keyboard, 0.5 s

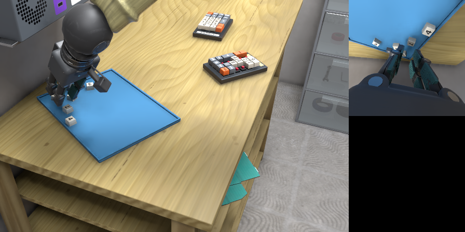R -242 482 719, -42 82 40, -70 0 -72, 25. Camera 539, 1 61 79, 100 -1 0

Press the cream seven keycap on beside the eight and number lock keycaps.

> d2 f5 w1
